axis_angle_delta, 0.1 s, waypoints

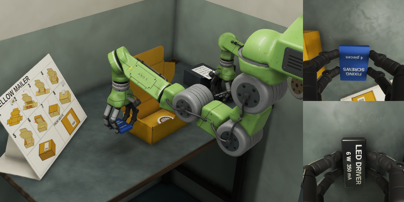R 597 -371 815, 0 0 -100, 99 -16 0, 41, tips 19 -28 147, 18 29 147, -18 29 146, -18 -29 147. L 594 232 921, 0 0 -100, -2 100 0, 49, tips 18 33 146, 18 -32 146, -18 -32 146, -18 33 146. Base. Camera -513 1202 1876, 61 -61 -50, -70 -72 3

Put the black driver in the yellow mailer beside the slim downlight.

right position: 0.1 0.0 0.0; gripper: 3.5; thumb: 0.0 0.3 0.0; index: 0.0 -0.4 0.0; middle: 0.0 -0.4 0.0; ring: 0.0 0.4 0.0
left position: 0.0 0.0 0.0; gripper: 3.5; thumb: 0.0 -1.2 -0.2; index: 0.0 1.7 -0.4; middle: 0.0 1.7 -0.3; ring: 0.0 -1.8 -0.4
base: 0.0 0.0 0.0
